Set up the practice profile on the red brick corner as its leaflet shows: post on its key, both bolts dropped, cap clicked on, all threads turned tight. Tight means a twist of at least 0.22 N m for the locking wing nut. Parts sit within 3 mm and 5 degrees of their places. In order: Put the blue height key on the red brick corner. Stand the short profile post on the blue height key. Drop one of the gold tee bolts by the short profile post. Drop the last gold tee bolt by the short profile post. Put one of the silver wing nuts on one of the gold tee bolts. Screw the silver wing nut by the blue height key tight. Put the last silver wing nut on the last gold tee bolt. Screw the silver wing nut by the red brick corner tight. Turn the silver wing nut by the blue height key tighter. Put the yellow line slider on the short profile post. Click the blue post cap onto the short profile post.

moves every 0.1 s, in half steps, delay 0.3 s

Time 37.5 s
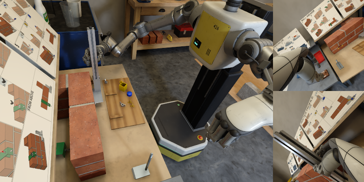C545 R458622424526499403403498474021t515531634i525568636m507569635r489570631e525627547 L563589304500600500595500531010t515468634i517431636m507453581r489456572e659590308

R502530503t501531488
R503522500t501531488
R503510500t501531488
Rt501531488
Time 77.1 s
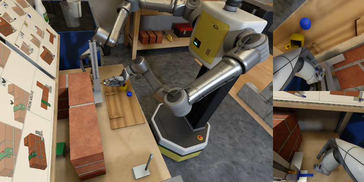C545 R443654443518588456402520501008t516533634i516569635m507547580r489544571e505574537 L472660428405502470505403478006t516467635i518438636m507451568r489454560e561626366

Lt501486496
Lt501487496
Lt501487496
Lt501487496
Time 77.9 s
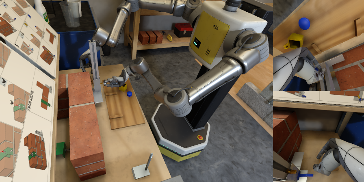C545 R443654443518588456402520501008t516533634i516569635m507547580r489544571e505574537 L472660427405502470505403478006t516467635i517438636m507451568r489454560e561626366

L499496498t501486496
L495498497t501487496
L492498496t501487496
L493498498t501487496
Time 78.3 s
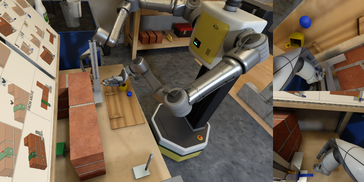C545 R443654443518588456402520501008t516533634i516569635m507547580r489544571e505574537 L471660428404503471505403475006t516467635i517438636m507451568r489454560e561626366

L496496498t501487496
L500498497t501487497
Lt501487497
Lt501487497
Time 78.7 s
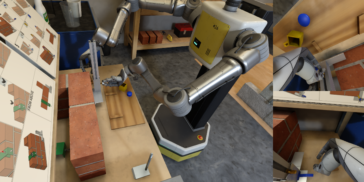C545 R443654443518588456402520501008t516533634i516569635m507547580r489544571e505574537 L469660427404503471505403475006t516467635i517438636m507451568r489454560e561625366

Lt501486496
Lt501486496
Lt501486496
L503496500t501487496
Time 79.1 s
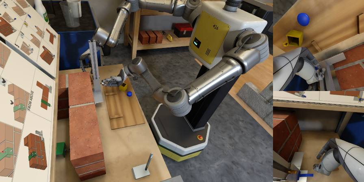C545 R443654443518588456402520501008t516533634i516569635m507547580r489544571e505574537 L469660427404503471505403475006t516467635i518438636m507451568r489454560e561625366

Lt501487496
Lt501487496
Lt501487497
Lt501487497
Lt501487497
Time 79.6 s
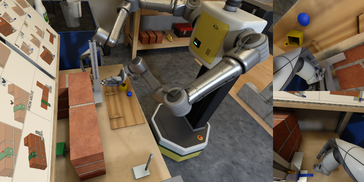C545 R443654443518588456402520501008t516533634i516569635m507547580r489544571e505574537 L469660427404503471505403475006t516467635i518438636m507451568r489454560e561625366

L499498498t501486496i502513495
L495498497t501486496
L492498496t501486496
L495498497t501486497
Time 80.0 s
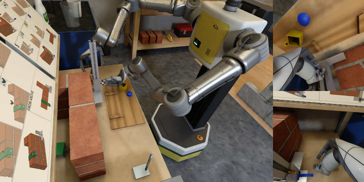C545 R443654443518588456402520501008t516533634i516569635m507547580r489544571e505574537 L469660427404503471505403475006t516467635i518438635m507451568r489454560e561625366

L499496498t501486497
Lt501486497
Lt502486496
L502498499
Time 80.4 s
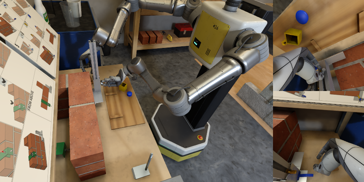C545 R443654443518588456402520501008t516533634i516569635m507547580r489544571e505574537 L467660427404503471505403475006t516467635i518438635m507451568r489454560e560625366

Lt501492498i501508498
Lt500499500i500502500
Lt500501500i500500499
Lt500501500i500500499
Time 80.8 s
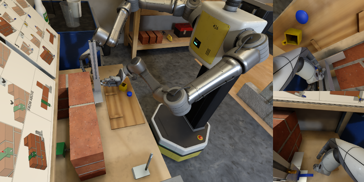C545 R443654443518588456402520501008t516533634i516569635m507547580r489544571e505574537 L467660427404503471505403475006t516467635i517438636m507451568r489454560e560625366

Lt500501500i500499500
Lt500501500i500499500
Lt500504500i500496500
Lt499505499i499491499m500499503r500502504
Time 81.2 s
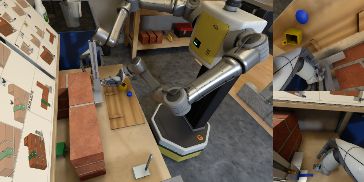C545 R443654443518588456402520501008t516533634i516569635m507547580r489544571e505574537 L467660427404503471505403475009t515469635i517436635m507451568r489454560e560625366

Li499490500m500500505r500501506
Lt500501499i499495500m500503506r500501506
Lm500502507r500501506
Lt500499500m499499504r500501505
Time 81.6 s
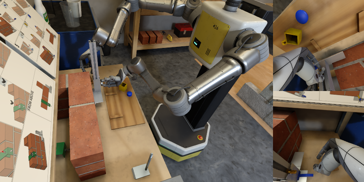C545 R443654443518588456402520501008t516533634i516569635m507547580r489544571e505574537 L467660427404503471505403475018t515473635i517427635m507451571r489455564e560625366

Lm499499504
hold
L511498501m500500502
L532496508503500498500m500500502
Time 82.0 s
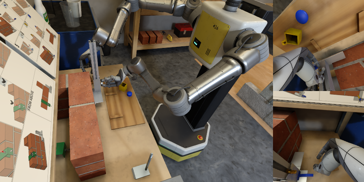C545 R443654443518588456402520501008t516533634i516569635m507547580r489544571e505574537 L467660427404503471505403475017t515473634i516426635m507452577r489456571e560625366

L544490514508500491500
L530476512522502476500
L510466510533504464500
L498460507538504458500
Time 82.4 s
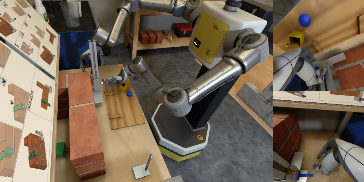C545 R443654443518588456402520501008t516533634i516569635m507547580r489544571e505574537 L472659429404506471502404473017t515473634i516426635m507453580r489456571e561626365

L498464507533504461500
L498476504520504477500
L501490502
hold
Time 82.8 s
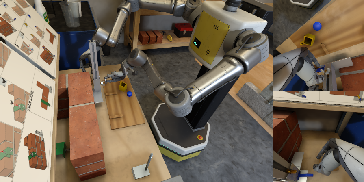C545 R443654443518588456402520501008t516533634i516569635m507547580r489544571e505574537 L473654431409536479478415452017t515473634i516426635m507453580r489456571e559619361

hold
Lt500499500i500498501
Lt502489500i500486501m500501511r500501504
Lt507461493i503452493m498480543r499496529
Lt512438478i507433478m496427552r496458556
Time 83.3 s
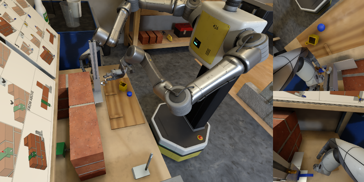C545 R443654443518588456402520501008t516533634i516569635m507547580r489544571e505574537 L473653431410540481474418449017t515472634i516425636m507453580r489456571e559618360

Lt513440470i509446474m498393520r493401537
Lt508464476i510469477m501407483r493397500
Lt503486489r496435475
Li502497497m501487488r499483488
